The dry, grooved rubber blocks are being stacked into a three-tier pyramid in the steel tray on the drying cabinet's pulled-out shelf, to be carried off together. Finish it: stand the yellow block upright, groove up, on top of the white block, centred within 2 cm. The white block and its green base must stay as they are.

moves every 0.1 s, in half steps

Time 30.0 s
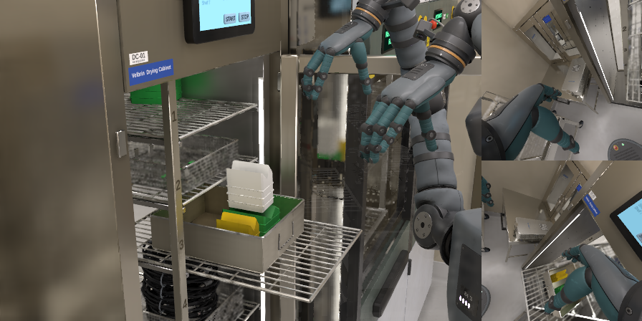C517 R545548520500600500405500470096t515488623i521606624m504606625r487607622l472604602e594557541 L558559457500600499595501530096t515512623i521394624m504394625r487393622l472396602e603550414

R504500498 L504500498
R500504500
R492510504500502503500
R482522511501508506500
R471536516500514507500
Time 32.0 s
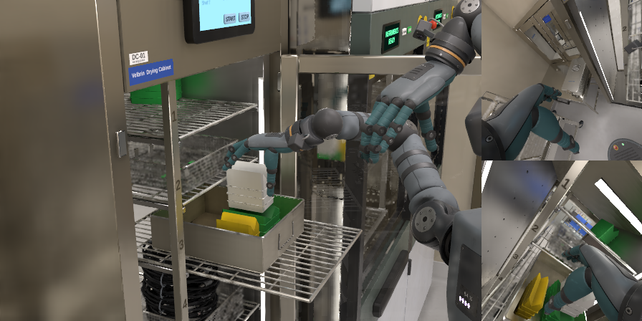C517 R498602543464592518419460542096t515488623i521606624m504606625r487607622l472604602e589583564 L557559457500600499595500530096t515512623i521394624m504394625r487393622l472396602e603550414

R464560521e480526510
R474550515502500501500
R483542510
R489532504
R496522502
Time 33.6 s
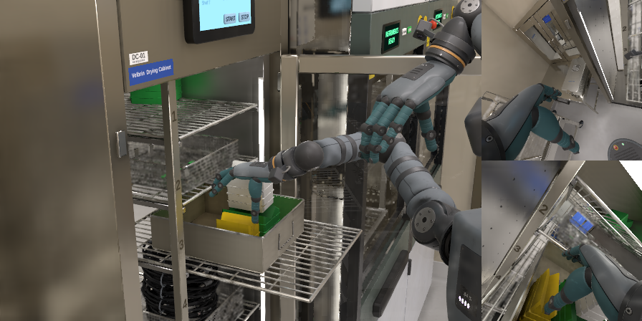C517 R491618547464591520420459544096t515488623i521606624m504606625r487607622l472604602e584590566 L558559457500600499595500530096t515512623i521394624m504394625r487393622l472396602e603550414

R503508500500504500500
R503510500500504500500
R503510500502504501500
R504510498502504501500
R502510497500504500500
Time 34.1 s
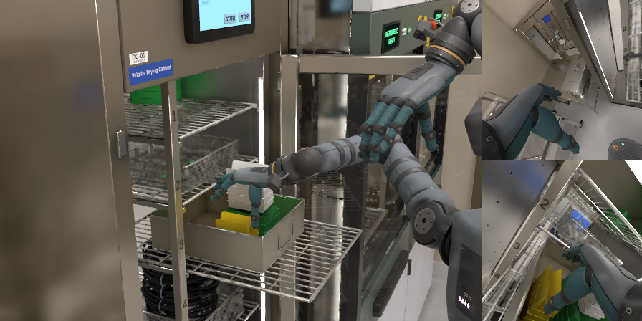C517 R492621547465591521422459547096t515487623i521606624m504606625r487607622l472604602e583591566 L558559457500600499595500530096t515512623i521394624m504394625r487393622l472396602e603550414

R502510497
R504508498500502500500
R504508498
R503508500
R503510500
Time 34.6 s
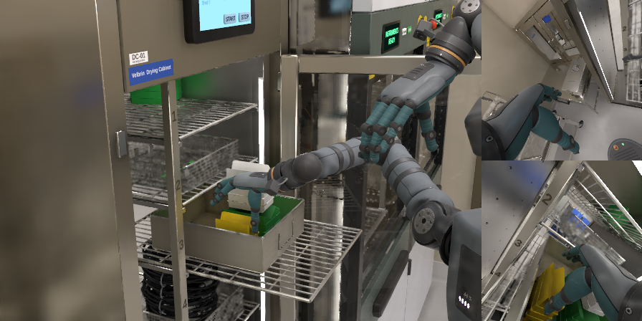C517 R491624548466591522422459548096t515487623i521606624m504606625r487607622l472604602e582592566 L558559457500600499595500530096t515512623i521394624m504394625r487393622l472396602e603550414

R504510498
R502508497
R502508497
R504510498
R504508498
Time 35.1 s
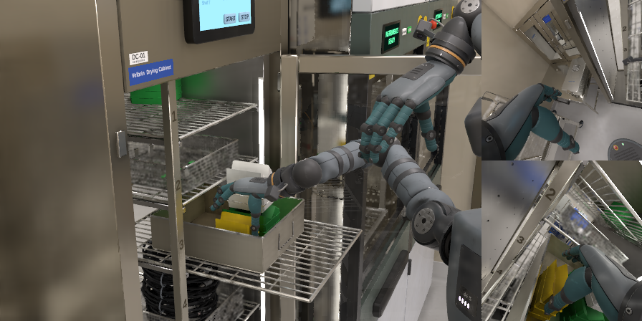C517 R492627547466591522422459548096t515487623i521606624m504606625r487607622l472604602e581593567 L558559457500600499595500530096t515512623i521394624m504394625r487393622l472396602e603550414

R503508500
R503510500
R502508497
R502508497
R503510500
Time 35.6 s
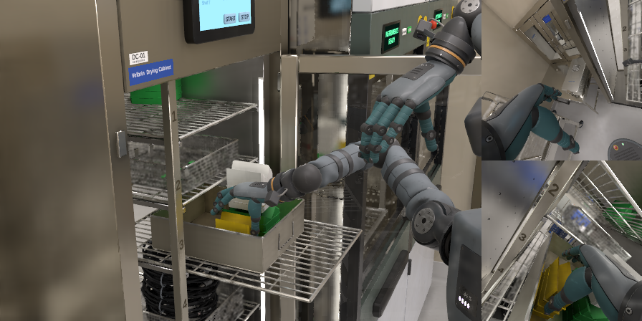C517 R491630547466591522422459548096t515487623i521606624m504606625r487607622l472604602e581594567 L558559457500600499595500530096t515512623i521394624m504394625r487393622l472396602e603550414

R503510500
R504508498
R504508498
hold
hold
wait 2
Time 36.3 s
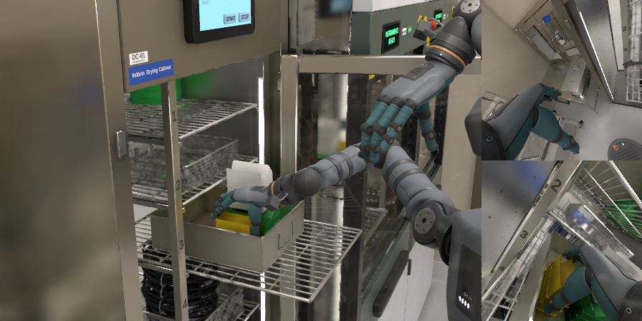C517 R492632547466591522422459548096t515487623i521607624m504606625r487607622l472604602e581594567 L558559457500600499595500530096t515512623i521394624m504394625r487393622l472396602e603550414

hold
R505498496
Ri500499500
hold
Ri500499501
hold
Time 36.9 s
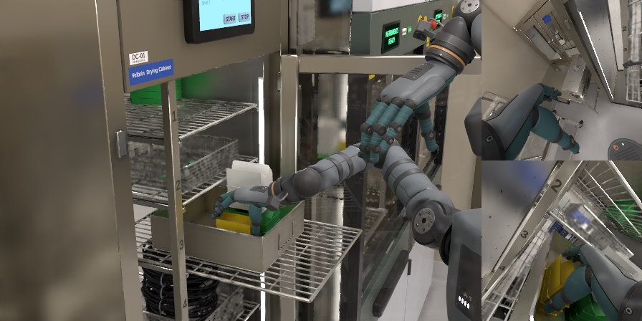C517 R492632547466591522422459548096t515488623i521607624m504606625r487607622l472604602e581594567 L558559457500600499595500530096t515512623i521394624m504394625r487393622l472396602e603550414

Rt500503501i500491502m500497500r500497500l500498501
Rt500509501i500499500m500491500r500491500l500494503
Rt500501500m500488500r500488500l500492504
Rm500488500r500488500
Rt500507502i500499500m500501500r500498500l500498501
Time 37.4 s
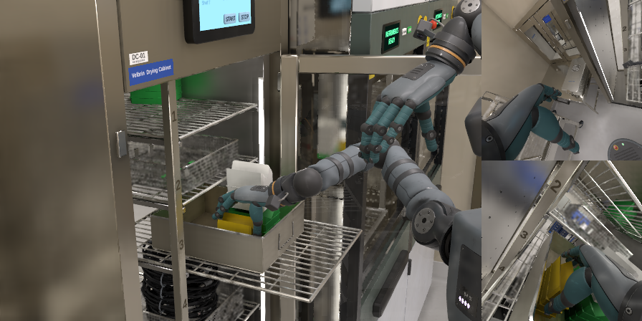C517 R492632547465591522423459548096t515487622i521602625m504596625r487594622l472596606e581594567 L558559457500600499595500530096t515512623i521394624m504394625r487393622l472396602e603550414

Rt500524504i500493502m500499500r500502500
Rt501540503i500487503m500496500
Rt502547501i499481504m500490500r500496500
R503498500m500489500
R503490500i499480503m500488500r501494501
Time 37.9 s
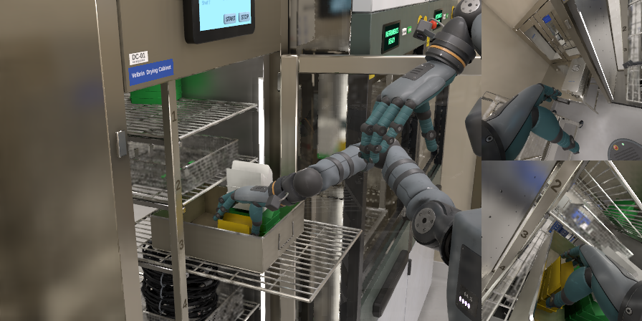C517 R492632547466591522422460548086t515497625i521600626m504596625r487595621l472597606e581594567 L558559457500600499595500530096t515512623i521394624m504394625r487393622l472396602e603550414

R501478498i499480503r501497501
R504460498t501537499m500489500r501499500
R504444498t501537497i500482502m500489499r500495500l501499501e505484496
R504426498e503478492
R504414498t500534497i500482502m500489500r500493500e503472490
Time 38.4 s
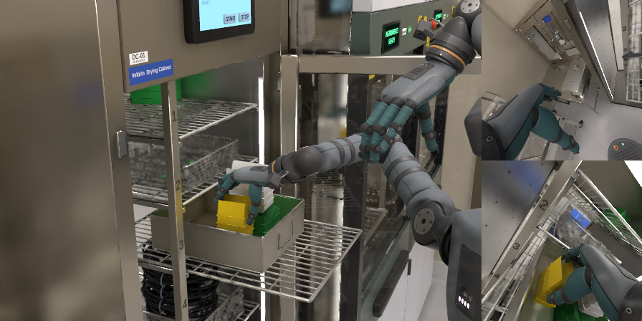C517 R492618547466591522422460548076t516503626i521595627m504593625r487592622l473595607e582591566 L558559457500600499595500530096t515512623i521394624m504394625r487393622l472396602e603550414

R503404500t500534496i500482501m500488499r501493500l500499501e499464484
R503396500m500488500r501496500e503454480
R504394501t500534496r501501500l500499500e506450475
R508394503502500501500t500535495i500485500m500488499r501499500l500499501e508450473
R511400516510498497500r501495500e507454470
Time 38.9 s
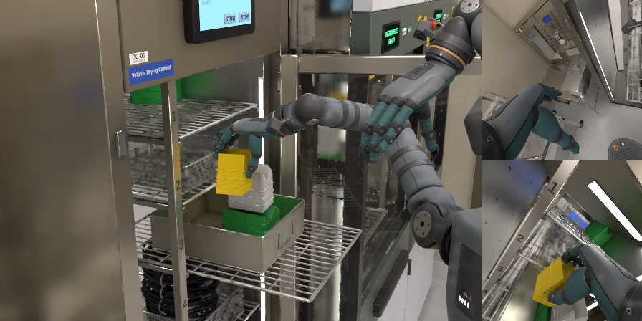C517 R493590548466591523422459548071t515505625i521591627m505591625r487591622l473593608e584578560 L558559457500600499595500530096t515512623i521394624m504394625r487393622l472396602e603550414

R517410530516496492500m500488499r500493500l500499501
R524436548520496490500t501535495i500485500m500487499r500493500l500498501
R528464559521496488500
R528486559520498490500t501536494i500485500m499486499r501494500l500498501
R526500552516498492500r501497500
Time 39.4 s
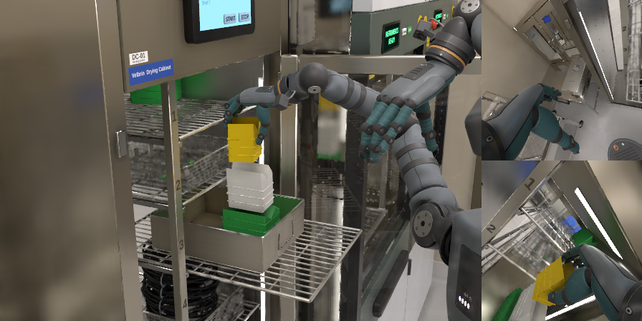C517 R499578563474589538417460538068t515505625i521588626m505590625r487586622l472591609e587574558 L558559457500600499595500530096t515512623i521394624m504394625r487393622l472396602e603550414

R520508540511498496500r501499500
R515512526507500498500
R510512513504500498500
R506510505504500498500t500535494r501496500
R504506501
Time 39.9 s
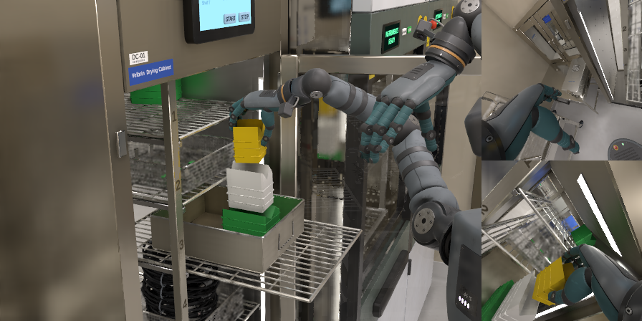C517 R501581569476587542415460535068t515506625i521588626m504590625r487587622l472590609e589579561 L558559457500600499595500530096t515512623i521394624m504394625r487393622l472396602e603550414

hold
Rr501498500
hold
R504498498
R503500500
R502504501501502498500
R499508502
R499510502501502498500
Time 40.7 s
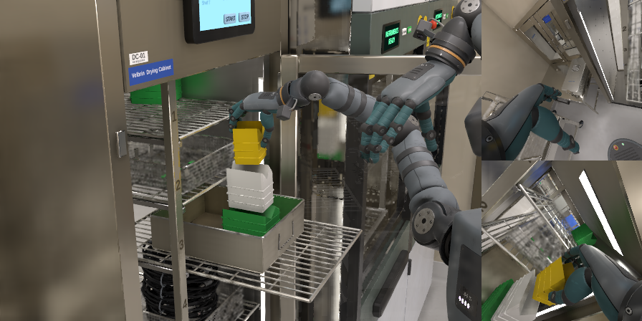C517 R500583570477587543415460536068t515506625i521588626m504590625r487587622l472590609e589580562 L558559457500600499595500530096t515512623i521394624m504394625r487393622l472396602e603550414

R499510502500502497500
R502510501
R503508500
R503508500r501496500
R503508500
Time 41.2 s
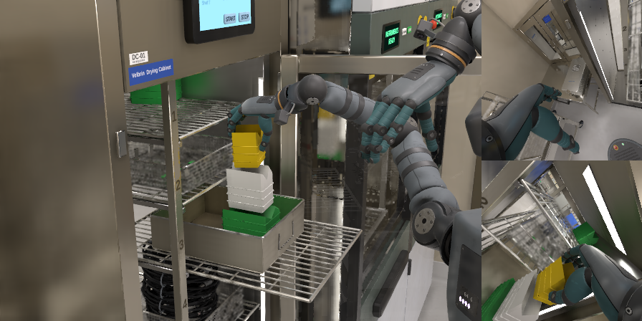C517 R500585570478587543415461536067t515507625i521588626m504590625r487587622l472590609e589581562 L558559457500600499595500530096t515512623i521394624m504394625r487393622l472396602e603550414

hold
hold
Rt500533495i500488500
hold
hold
R504500498t500523498i500492500m500491500r501497500
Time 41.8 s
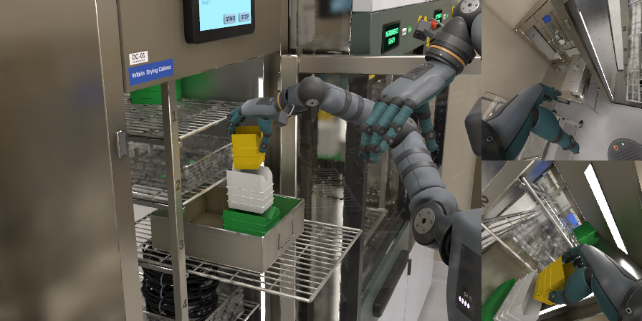C517 R500586571478588543415461536067t515507625i521588626m504590625r487587622l472590609e589581562 L558559457500600499595500530096t515512623i521394624m504394625r487393622l472396602e603550414

Rt500507500i500497500m500497500r500499500
Rt500499500i500500501m500501500r500501500l500501500
Rt500499500i500501501m500501500r500502500l500502499
Rt500499500i500501500m500502500r500503500
Rt500499500i500502500m500502500r500503500l500504499
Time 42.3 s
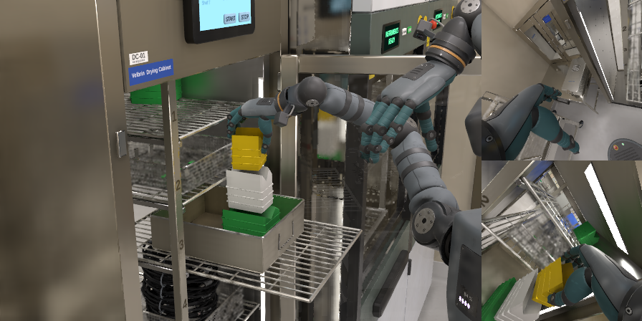C517 R500586571478588543415461536074t515502625i521591626m504592625r487589622l473589609e589581562 L558559457500600499595500530096t515512623i521394624m504394625r487393622l472396602e603550414

Rt500494500i500506500m500506500r500508500l500507497
Rt500493500i500509499m500505500l499507497
Ri500507499r501505500
Rt501499500
Rt501506501i499498501m500498500r500497500l500498501
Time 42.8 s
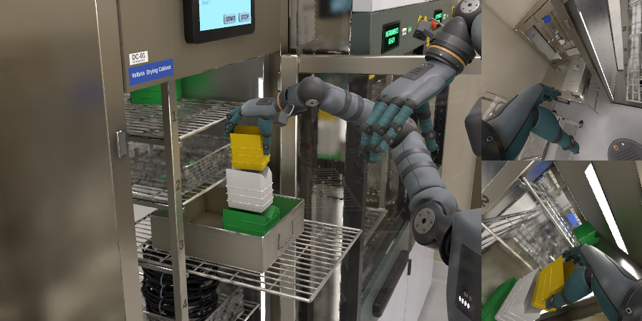C517 R500586571479588543415462536089t515495625i521602625m504597625r488597622l472597606e589581562 L558559457500600499595500530096t515512623i521394624m504394625r487393622l472396602e603550414

Rt501515502i499492502m500496500
Rt501524501i499486502m500493500r500497500
Rt501525501i500485502r501497500
R503498500t500516502i500492502m500497500
R503492500502500501500t500504501i500500501m500499500r500499500
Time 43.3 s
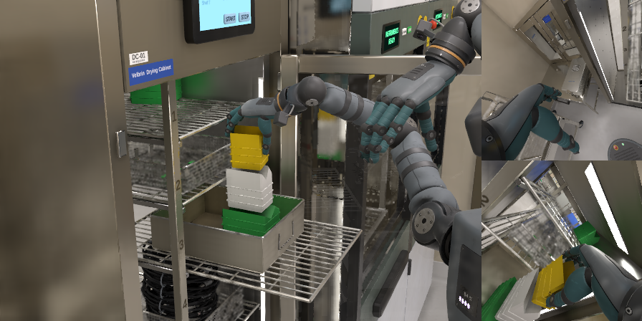C517 R500586571479588543415462536085t515497625i521599626m504594625r488595621l472595607e588581562 L558559457500600499595500530096t515512623i521394624m504394625r487393622l472396602e603550414

R504484498t500498500i500503500m500501500r499501500l500501500
R505472496t500498500i500502500m500503500r499502500l500502499
R508464493t500498500i500502499m500504500r500503500l500502499
R520464487t500498500r500503500l500502499
R536466482i499500500
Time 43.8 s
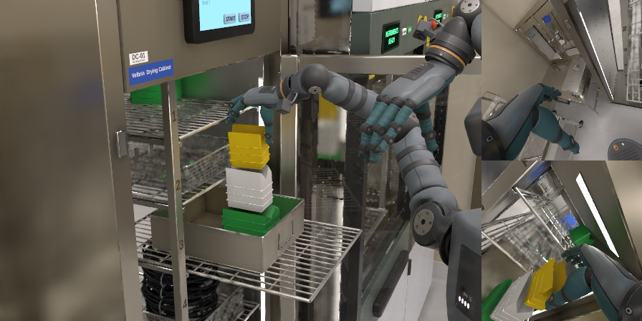C517 R502578569478588543415461536092t515493625i521603625m504598625r487598621l473595607e589577560 L558559457500600499595500530096t515512623i521394624m504394625r487393622l472396602e603550414

R554476471i500499501m500505500r500505500l500504498
R569486462t500497499i500501500m500506500r500506500l500507496
R577490458t500495499i500503499m500507500r501506500
R577492458r501504500l499506497
R568492463l499506497
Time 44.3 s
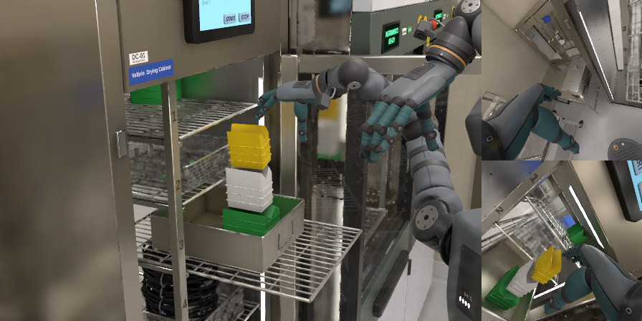C517 R521575559478587544415460536096t515489623i521605625m504606625r488606622l473600604e599578560 L558559457500600499595500530096t515512623i521394624m504394625r487393622l472396602e603550414

R554494471r500501500
R538496479t500499500
R522498487
R512498494
hold
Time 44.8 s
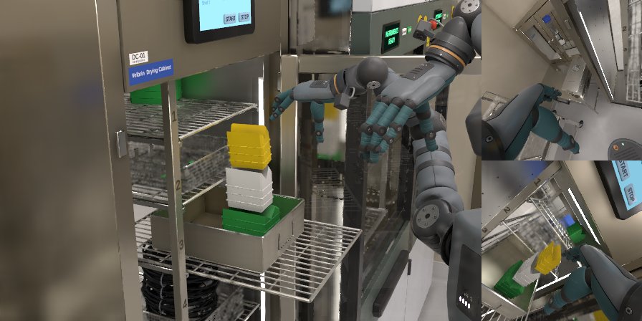C517 R528574556478587543415461536096t515488623i521605624m504606625r488607622l472604602e604578560 L558559457500600499595500530096t515512623i521394624m504394625r487393622l472396602e603550414

R504498498
hold
hold
hold
hold
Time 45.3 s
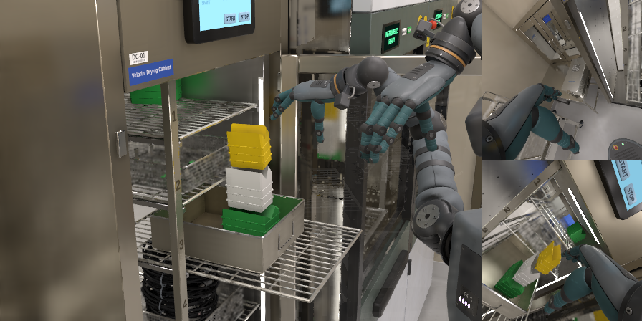C517 R528574556478587543415461536096t515488623i521605624m504606625r488607622l472604602e604578560 L558559457500600499595500530096t515512623i521394624m504394625r487393622l472396602e603550414

hold
hold
hold
hold
hold
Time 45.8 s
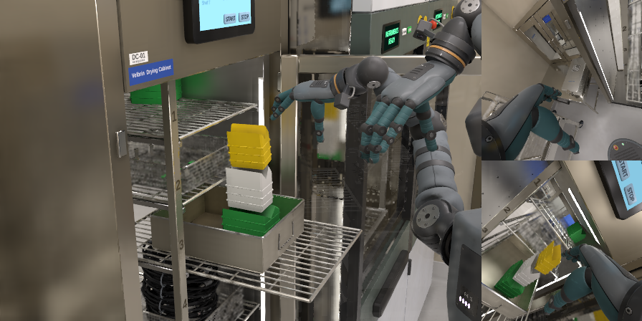C517 R528574556478587543415461536096t515488623i521605624m504606625r488607622l472604602e604578560 L558559457500600499595500530096t515512623i521394624m504394625r487393622l472396602e603550414

done
